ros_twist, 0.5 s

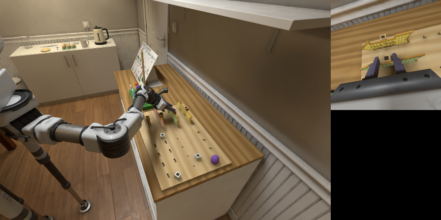R 875 107 918, 76 0 -65, 0 -100 0, 36. Base. Camera 561 -578 1498, 29 73 -62, 93 -37 1

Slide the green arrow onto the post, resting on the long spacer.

twist: {linear: {x: 0.036, y: 0.000, z: -0.045}, angular: {x: 0.00, y: 0.00, z: 0.00}}
gripper: {position: 0.036}
cmd_vel: {linear: {x: 0.000, y: 0.000}, angular: {z: 0.000}}
